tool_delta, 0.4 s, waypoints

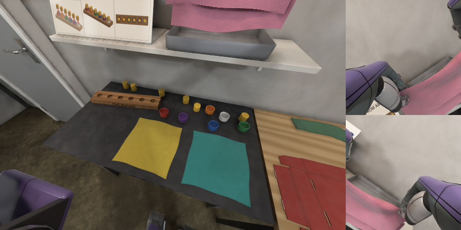R 200 -66 308, 6 97 25, 25 -26 93, 0, tips 16 44 122, 18 56 125, 4 48 125, -12 47 122. L 21 -48 358, 6 97 25, -25 26 -93, 1, tips 16 -40 122, 21 -55 124, 4 -58 124, -13 -54 122. Base. Head 15 50. Camera 514, 0 77 64, 100 0 0

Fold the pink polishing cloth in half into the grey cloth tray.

R502499499500500500500t503525487i501482492m501491495r500500500 L498501500500500500499t500498499i500503499m500499500r500499500 B507491500 E497497
